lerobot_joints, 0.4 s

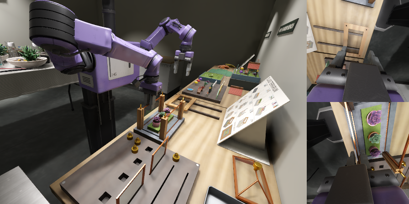R joints 119 33 67 123 -48 -86 17, 370 -66 88, 0 0 -100, 100 2 0, 18. L joints 166 48 31 123 -22 -93 -16, 393 234 206, 0 0 -100, -100 -2 0, 67. Torso joints 747. Base. Camera 689 -560 392, -47 77 -43, 84 54 7
{"right_j1.pos": 118.9, "right_j2.pos": 32.9, "right_j3.pos": 67.0, "right_j4.pos": 123.4, "right_j5.pos": -47.9, "right_j6.pos": -85.6, "right_j7.pos": 16.6, "right_grip.pos": 19, "left_j1.pos": 166.0, "left_j2.pos": 48.4, "left_j3.pos": 30.7, "left_j4.pos": 123.1, "left_j5.pos": -22.1, "left_j6.pos": -92.8, "left_j7.pos": -16.0, "left_grip.pos": 71, "t1.pos": 746.9, "forward.pos": 0.0, "left.pos": 0.0, "turn_left.pos": 0.0}

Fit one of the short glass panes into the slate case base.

{"right_j1.pos": 124.2, "right_j2.pos": 35.5, "right_j3.pos": 69.1, "right_j4.pos": 121.4, "right_j5.pos": -38.8, "right_j6.pos": -91.5, "right_j7.pos": 14.0, "right_grip.pos": 26, "left_j1.pos": 166.1, "left_j2.pos": 48.3, "left_j3.pos": 30.8, "left_j4.pos": 123.1, "left_j5.pos": -22.1, "left_j6.pos": -92.8, "left_j7.pos": -16.0, "left_grip.pos": 71, "t1.pos": 746.8, "forward.pos": 0.0, "left.pos": 0.0, "turn_left.pos": 0.0}
